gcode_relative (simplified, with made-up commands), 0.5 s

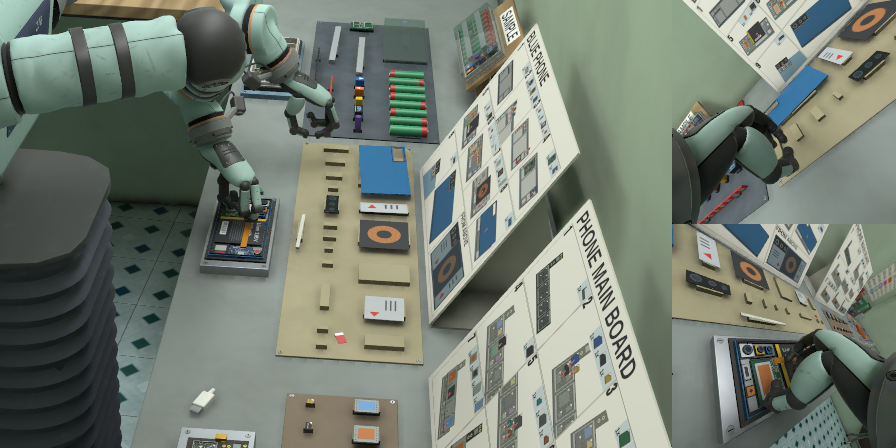R 382 35 19, 2 -1 -100, 64 -77 2, 18, tips 13 17 91, 14 60 92, 5 37 62. L 473 253 43, 0 0 -100, -100 -7 0, 2, tips 15 -29 90, 15 -50 91, 5 -37 63. Base. Camera 530 -1356 853, -1 86 -52, 100 4 5

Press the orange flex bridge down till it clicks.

T1 G91 G1 X0.7 Y-1.3 Z5.7 A-0.7 B-0.5 C0.0 S21.3
T1 M100 (index) -0.3 2.7 -0.5
